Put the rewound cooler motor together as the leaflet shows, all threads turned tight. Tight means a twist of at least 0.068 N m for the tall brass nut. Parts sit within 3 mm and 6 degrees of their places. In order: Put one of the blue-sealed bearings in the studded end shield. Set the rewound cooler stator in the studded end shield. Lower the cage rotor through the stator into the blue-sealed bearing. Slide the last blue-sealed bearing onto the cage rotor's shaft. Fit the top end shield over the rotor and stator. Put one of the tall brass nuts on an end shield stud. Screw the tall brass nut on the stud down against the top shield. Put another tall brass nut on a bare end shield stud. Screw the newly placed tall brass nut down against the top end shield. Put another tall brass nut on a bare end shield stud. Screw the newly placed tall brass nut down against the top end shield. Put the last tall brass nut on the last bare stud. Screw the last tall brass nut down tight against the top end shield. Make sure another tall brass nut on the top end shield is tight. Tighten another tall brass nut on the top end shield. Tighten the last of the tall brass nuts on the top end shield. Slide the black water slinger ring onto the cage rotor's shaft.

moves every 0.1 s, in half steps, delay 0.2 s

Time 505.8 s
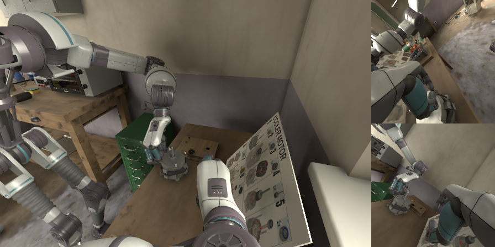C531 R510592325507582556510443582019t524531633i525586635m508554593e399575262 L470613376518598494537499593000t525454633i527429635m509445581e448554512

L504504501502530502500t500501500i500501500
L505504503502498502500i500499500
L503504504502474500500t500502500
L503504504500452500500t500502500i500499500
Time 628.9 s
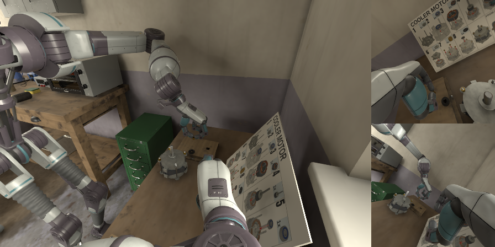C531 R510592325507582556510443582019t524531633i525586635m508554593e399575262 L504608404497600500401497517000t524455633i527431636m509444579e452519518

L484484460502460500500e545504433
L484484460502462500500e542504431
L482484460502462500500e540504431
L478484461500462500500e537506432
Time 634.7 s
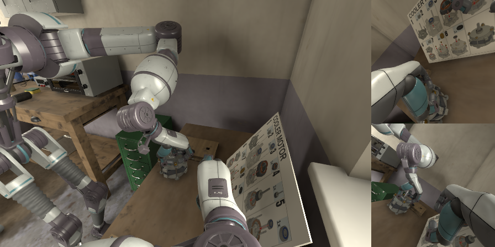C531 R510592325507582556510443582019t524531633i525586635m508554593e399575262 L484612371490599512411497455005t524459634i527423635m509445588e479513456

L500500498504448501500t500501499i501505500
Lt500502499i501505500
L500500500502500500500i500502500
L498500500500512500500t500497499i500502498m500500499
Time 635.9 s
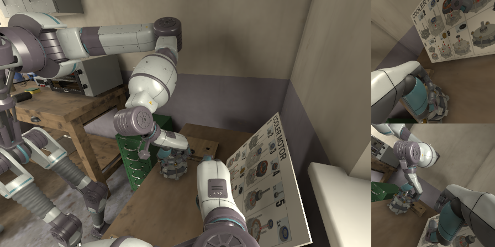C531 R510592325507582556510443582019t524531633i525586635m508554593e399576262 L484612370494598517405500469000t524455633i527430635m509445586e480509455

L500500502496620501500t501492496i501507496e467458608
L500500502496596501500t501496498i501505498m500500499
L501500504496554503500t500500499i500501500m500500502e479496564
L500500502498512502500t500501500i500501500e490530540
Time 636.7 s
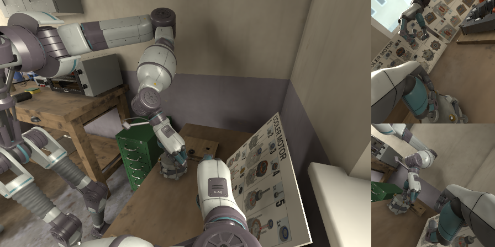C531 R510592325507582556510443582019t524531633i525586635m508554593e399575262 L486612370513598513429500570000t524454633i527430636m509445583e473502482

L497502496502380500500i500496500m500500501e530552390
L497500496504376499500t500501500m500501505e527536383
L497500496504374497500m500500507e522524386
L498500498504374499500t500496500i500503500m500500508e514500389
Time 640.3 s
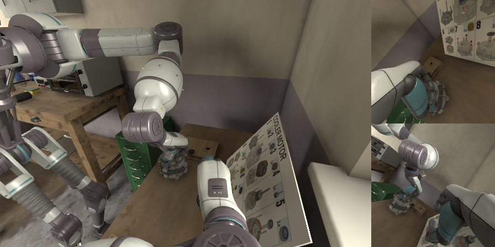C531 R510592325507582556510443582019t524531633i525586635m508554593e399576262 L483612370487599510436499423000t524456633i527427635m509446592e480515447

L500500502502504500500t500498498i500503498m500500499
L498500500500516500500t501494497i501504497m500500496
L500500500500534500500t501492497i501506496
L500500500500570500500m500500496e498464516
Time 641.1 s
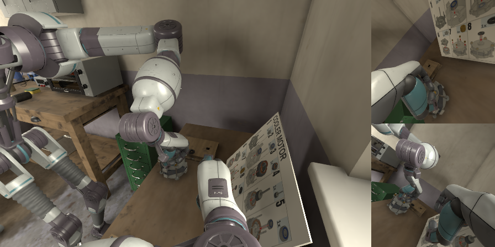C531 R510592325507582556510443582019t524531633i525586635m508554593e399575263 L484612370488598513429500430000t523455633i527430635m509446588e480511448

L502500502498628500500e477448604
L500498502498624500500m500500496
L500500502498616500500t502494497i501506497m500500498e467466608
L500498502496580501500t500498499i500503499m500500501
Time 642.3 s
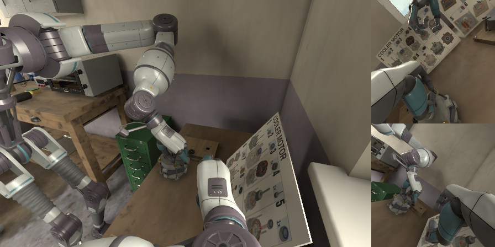C531 R510592325507582556510443582019t524531633i525586635m508554593e399576262 L485612371507599515411499546000t523456633i527429634m509446583e475507475

L496502499504376499500t501498500m499500506e516520390
L498502498504376499500t500494500i500504500e512498399
L499496496504376499500t500495500e505474412
L499496496504408499500t500496500i500505500m500500501e502468433
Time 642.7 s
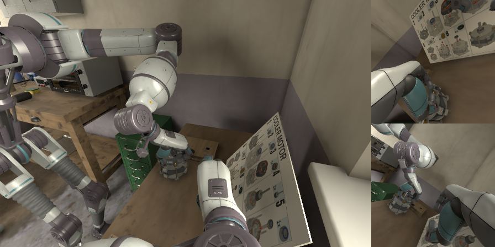C531 R510592325507582556510443582019t524531633i525586635m508554593e399576262 L484613371491599514412499453003t524459633i527424635m509446590e480515455

L501496496504456499500t501502500i501505500
L500502500i501505500
Lt500501500i500501500
L500500500t500497498i500502498m500500499
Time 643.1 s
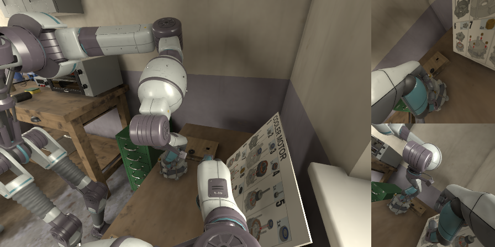C531 R510592325507582556510443582019t524531633i525586635m508554593e399576262 L483612370485599507455500411000t524455634i527429635m508446593e480511443

L500500498500510500500t500495498i500503498m500500496
L500500500500524500500
L500500502500558500500t501495498i501504498m500500496e498470512
L502500502500596500500t501495498i501505497m500500496e497450523
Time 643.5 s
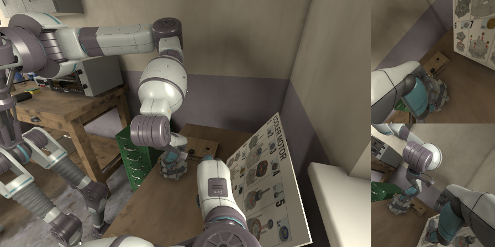C531 R510592325507582556510443582019t524531633i525586635m508554593e399576262 L483612370485598508454500411000t524456633i527430635m508446591e480510442

L502498502500620500500t501494498i501506497m500500496e494440543
L501500504498626500500t501493497m500500496e489444564
L502498502498626500500m500500496
L500498502498626500500t501492496i502507496m500500496e480450598
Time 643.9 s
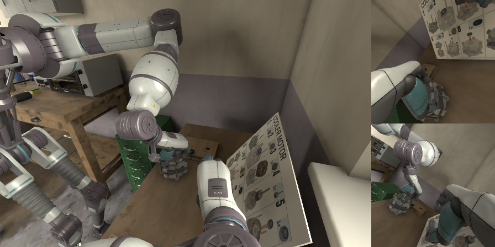C531 R509593325506582556510443582019t524531633i525586635m508554593e399576262 L484613371492598516413500451000t524455633i527431635m508446586e480502446

L500498502498624502500e475452605
Re502500498 L500498502498622502500m500499498e469458606
L500498502496592501500t500497498i500504498m500499500
L498498502496548501500t500501500i499501500m500500501e484500557
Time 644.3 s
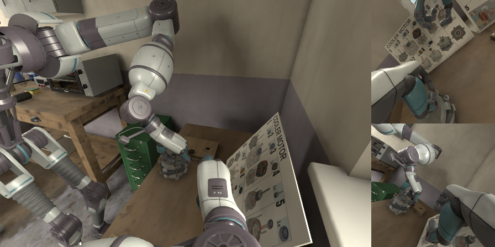C531 R510592325507582556510443582019t524531633i525586635m508554593e399576262 L485612371507598517407500537000t525454633i528430635m508446581e476492463

L496506503498504502500i499499500e497536537
L498504500498476502500t500505501i499496501m500501502e504560526
L500504500498444500500t500504501i500496501
L500506502500410500500t500504501i500496501m500500503
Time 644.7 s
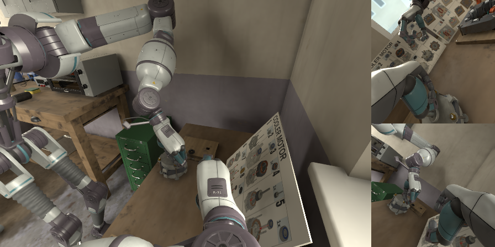C531 R509592325507582556510443582019t524531633i525586635m508554593e399575262 L485612370513598513429500571000t525454632i527431634m508445581e473491476

L500502500500384500500i499494502e529554411
L498504498502374500500m500500504e527556397
L497500496504372499500i500498500m500500505e522542390
L498500498504372499500m500500506e515540397
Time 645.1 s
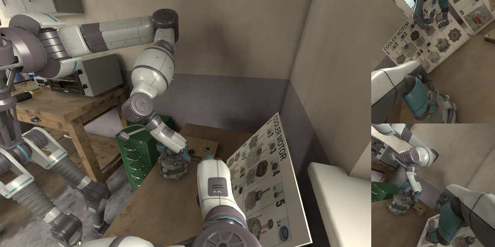C531 R510592325507582556510443582019t524531633i525586635m508554593e399575262 L485612371503599516403499523002t525458634i527426636m508446584e477503468

L498500498504372499500i500501500m500500505e510538416
L498500498504372499500e505518426
L497500496504400499500m500500502e503496439
L499498496504446499500
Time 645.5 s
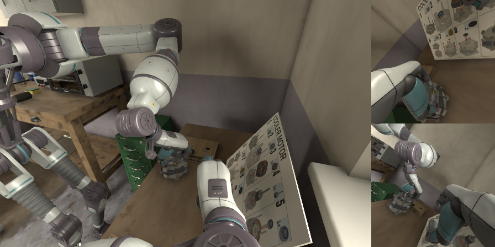C531 R510592325507582556510443582019t524531633i525586635m508554593e399575262 L484612371490599513415499448004t524459634i527424636m508446590e480512450

hold
hold
hold
L498500500t499496500i500504500
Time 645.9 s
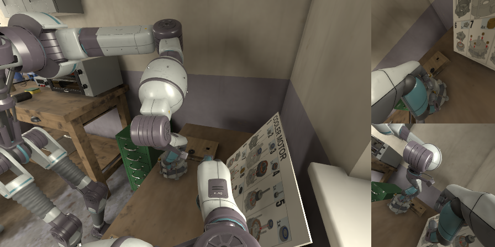C531 R510592325507582556510443582019t524531633i525586635m508554593e399575262 L483612370484599507457500410003t525459634i527425636m508446593e480512443

L496502501500498500500t500495500i501505500
Lt500495500i501506500
L500500500500500500500t500496500i501506500
Lt500501499i500501499
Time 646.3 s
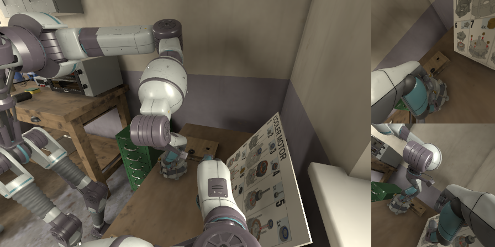C531 R510592325507582556510443582019t524531633i525586635m508554593e399575262 L483612370484599507457500410000t524456634i527428636m508446593e480512443

L500500500500502500500t500498498i500503498m500500499
L500502500500514500500t501495496i501505496m500500496
L500500500500534500500t501493496i501507496e500480498
L500500500500572500500m500500496
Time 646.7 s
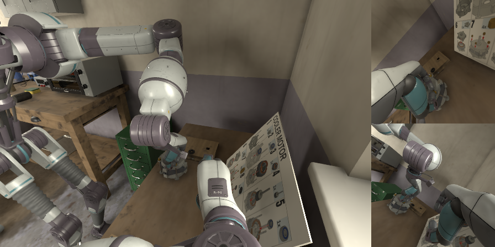C531 R510592325507582556510443582019t524531633i525586635m508554593e399575262 L483612370484599507457500410000t524455633i527430636m508446593e480512443

L500500502500606500500t501492497m500500496e496450529
L500500502500622500500m500500496e493442550
L500500502500626500500m500500496e490440568
L500500502498628500500e483446589
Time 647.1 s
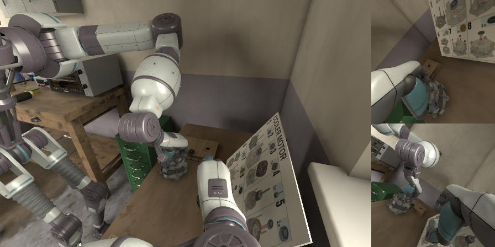C531 R510592325507582556510443582019t524531633i525586635m508554593e399575262 L483612370489598514421500438000t523455633i527430635m508446587e480505445

L500500502498628500500t502493496m500500496e477452604
Re502500500 L500500500498624502500e472458609
L498500500498616502500t502494497i501506497e473462603
L498500500496580503500t500498499i500502499m500500501
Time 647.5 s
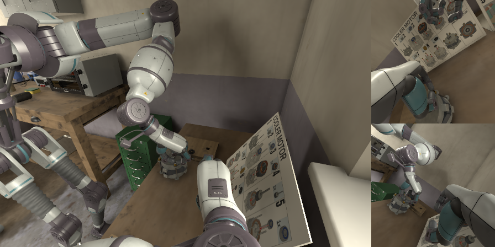C531 R510591325507582556510443582019t524531633i525586635m508554593e399574263 L485612371505598518403500522000t523454634i527430635m509446583e477494461

Re502500500 L498500502496536501500t500501500i500501500m500500502e487508550
L498500500498496500500i500499500m500500502e499544533
Re500494502 L498500500498468500500t500502500e505570521
L498502500498432500500i500498500
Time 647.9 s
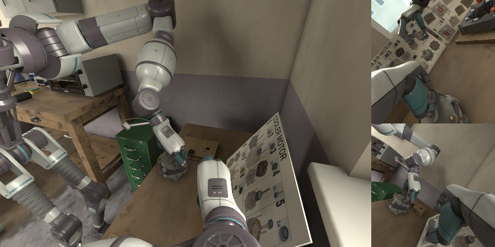C531 R510592325507582556510443582019t524531633i525586635m508554593e399576262 L485612370513598513430500572000t524454633i527430635m509446582e473490475

L500500502500400500500t500503501i500498500e525558436
L496506499502382500500t500504500i499496500m500500504e531552396
L499500496502376500500m500500507e526548389
L497500496504374499500m500500507e520540390
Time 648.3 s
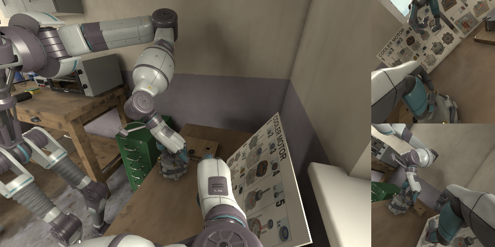C531 R510592325507582556510443582019t524531633i525586635m508554593e399575262 L485612371506599515407500536000t523456633i527428635m509446583e476503472

L498500498504372499500t501497500i500501500m500500506e514540403
L497498496504372497500t501494500i501505500e508538418
L497502496504376499500e505542439
L499498496504412499500t500499500i501505500
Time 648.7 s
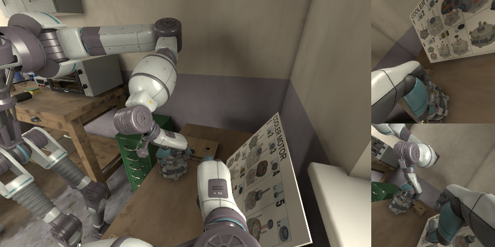C531 R510592325507582556510443582019t524531633i525586635m508554593e399575262 L484612371491599514413499452003t524458633i526425636m509446591e480511453

L500500498504458501500t500501500i500505500
L500500500i500505500
L500500500502502500500t500498498i500502498
L498500500500514500500t501496498i501502497m500500497
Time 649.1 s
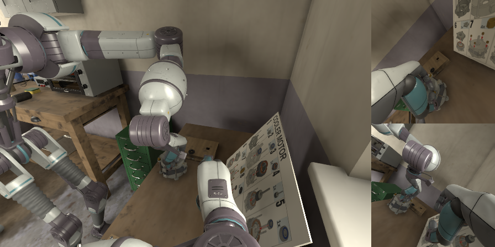C531 R510592325507582556510443582019t524531633i525586635m508554593e399575262 L483612370485599507456500410000t524455634i527430636m509446593e480518446

L500500498500530500500t501494498i501503498m500500496
L502500500500562500500i501505498m500500496e500464512
L502500502500598500500m500500496
L503500504498620500500t501494497i501506497m500500496e495436549
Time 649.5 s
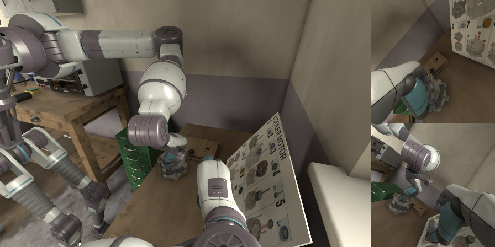C531 R510592325507582556510443582019t524531633i525586635m508554593e399575262 L483612370485598509449500414000t524455633i528431635m509446590e480517446

L501500504498626500500t502493497i501506497m500500496
L501500504498626500500i501507497m500500496e484442587
L501500504498626500500t501492496i501507496m500500496e477448604
L500500502498622500500t501491496m500500496e472456611
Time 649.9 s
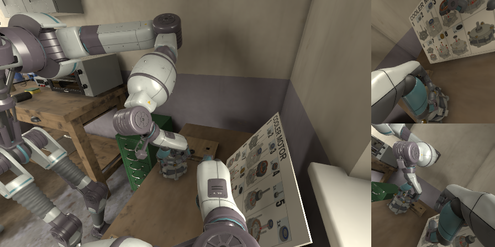C531 R510592325507582556510443582019t524531633i525586635m508554593e399576262 L484612370495598517403500474000t524456634i527431636m509446585e480506454

L500500502496618501500m500499497e467460608
L501500504496588503500t500496498i501504498m500499500
L501500504496544503500t500501500i500501500m500500502e483496551
L500502502498502502500i500501500e495534535
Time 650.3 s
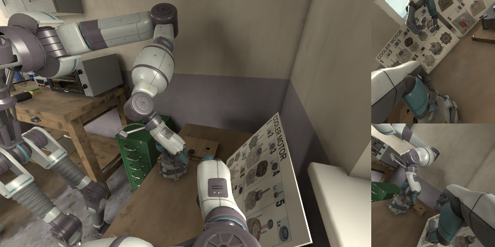C531 R510592325507582556510443582019t524531633i525586635m508554593e399575262 L485612370511598516418500557000t524455634i527430636m509446580e475496473

L498502500498476502500t500503500i500500499e500568528
L498502502498444500500t500503500
L500504502498408500500t500503500i500499499
L498504500500384500500t500504501i499496500e532554400
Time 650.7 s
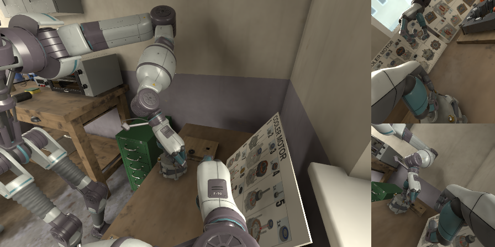C531 R510592325507582556510443582019t524531633i525586635m508554593e399576262 L485612370512598513426500567000t524456634i527429636m509446582e473500481

L497502496502374500500i499496500m500500501
L497500496504374499500t500501500i500496500m500501506e523540383
L496502499504376499500i500499499m500500507e517530392
L498498498504376499500t500494499i501504500m500500509e513494393
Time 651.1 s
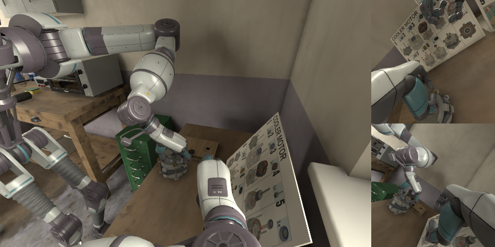C531 R510592325507582556510443582019t524531633i525586635m508554593e399576262 L484613371500599516400500501004t524460634i527426636m509446582e478512467

L498502498504374499500t500493499m500499506e508482404
L501496494504394499500i501505500e503466427
L499498496504440499500t500501500i500505500
L500500500i500505500
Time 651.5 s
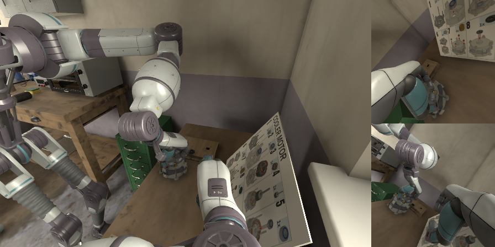C531 R510592325507582556510443582019t524531633i525586635m508554593e399575262 L483613371487599510434499425000t524456633i527428636m509446592e480514448

Lt500500499i500501499
Lt501496498i501503497m500500497
L500500498500506500500t501492497i501505496m500501496
L500500500500518500500t501492497i501506497e500486500
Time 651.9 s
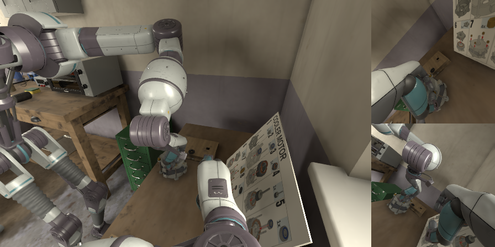C531 R510592325507582556510443582019t524531633i525586635m508554593e399575262 L483613370485599508456500410000t524456633i527431636m509445593e480511443

L500500502500546500500i501507497m500500496
L502500502500584500500m500500496e499458518
L502500502500614500500i502508496m500500496e495446537
L502500502500624500500m500500496e492442558
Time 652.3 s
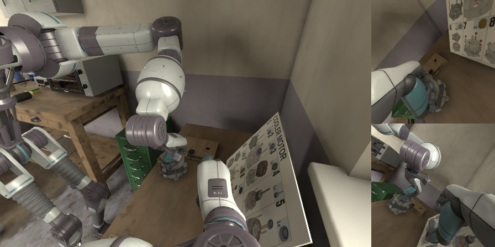C531 R510592325507582556510443582019t524531633i525586635m508554593e399575262 L483613370486598510443500418000t524455633i527430636m509446588e480509443

L503500504498626500500e487442577
L502500502498626500500m500500496
L500500502498626502500e476456609
L500500502498622502500t500492496m500499497e471456605
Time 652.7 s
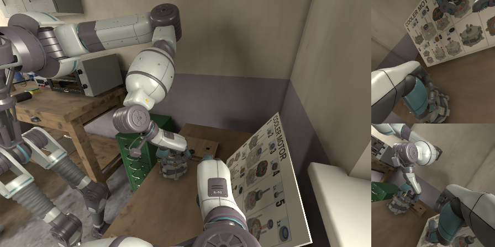C531 R510592325507582556510443582019t524531633i525586635m508554593e399575262 L484613371498598518401500487000t525455633i528431636m509446583e479498452

Re500496502 L500500502496604501500t500495498i500504498m500499499
L499500504496562501500t500499500i500501500m500500501e481492565
Re502498502 L500498502498518502500t500501500i500501500m500501502e492522544
L498506502498482502500t500503501i500499500e502558530
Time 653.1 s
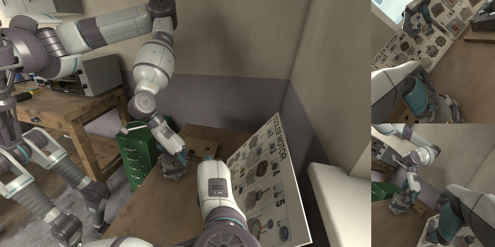C531 R510593325506582556510443582019t524531633i525586635m508554593e399576262 L485613370512598514424500565000t524454633i528430636m509445580e474489471

L500502500498454502500t500503500i500500499e509570507
L498504502498418500500t500503500i500499499
L498504500500392500500t500505500i500496500e529558419
L498500498502378500500t500503500i500496500e529548393
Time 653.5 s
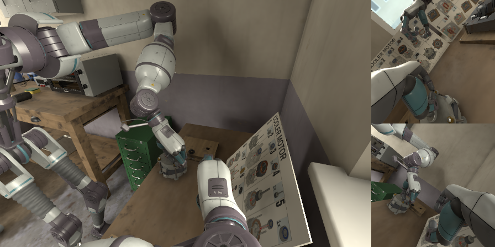C531 R510592325507582556510443582019t524531633i525586635m508554593e399575262 L485612371511598514421500561000t524455633i528430636m509446582e474497477

L497500496502374500500i500496500m500500502e524542387
L495504497504372499500i499498500m500500506e519542392
L497500496504372499500t500496500i499503500m500500511e511546409
L497500496504372499500t500494500i500505500e506540428
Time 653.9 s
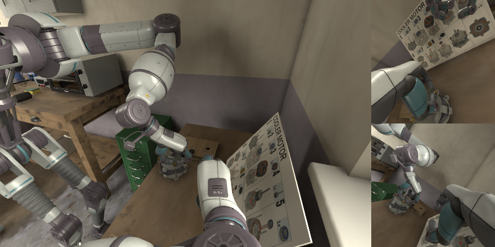C531 R510592325507582556510443582019t524531633i525586635m508554593e399576262 L484613371497599516401499486003t524459633i528425636m509446582e479508460

L498500498504386499500i501505500e503536449
L500500498504430499500t500501500i501505500
L500500498504472501500i500505500
L500500500t500500499i499501499
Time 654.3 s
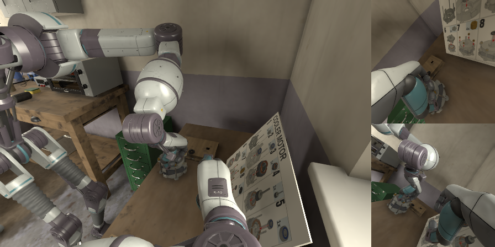C531 R510592325507582556510443582019t524531633i525586635m508554593e399575262 L483613370486599508446499416000t524456634i527429636m509446593e480516446

L500500500500506500500t500497499i500503498m500500499
L498502500500520500500m500500497
L500500500500540500500t501496498i501503498m500501496
L500500502500576500500t501495498i501504498m500500496e499462518
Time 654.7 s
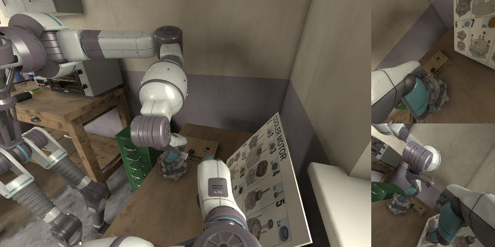C531 R510592325507582556510443582019t524531633i525586635m508554593e399575262 L483613370484598508456500410000t524456633i527431635m509446593e480517445

L500500502500608500500i501505498m500500496e497446535
L500500502500624500500t501494498m500500496e494438555
L500500502498628500500t501493497i501506497m500500496e489440576
L500500502498628500500m500500496e483442593
